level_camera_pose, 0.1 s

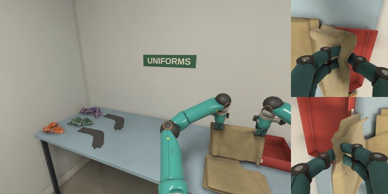R 602 473 770, 19 86 47, -33 50 -80, 4, tips 0 -13 146, 12 8 146, -12 9 146. L 415 475 841, 19 86 46, 33 -50 80, 5, tips 0 19 145, 12 -3 146, -12 -3 146. Base. Camera 735, -1 32 95, 100 3 0
R650618443519586547467550420004t500500500i500500500m500500500 L604619460519586546533450580005t500500500i500500500m500500500 B500500500

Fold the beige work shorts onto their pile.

R649622439519586547467551421001t500519491i500488495m500486494 L602623456520586547532449579000t500483493i500512494m500512494
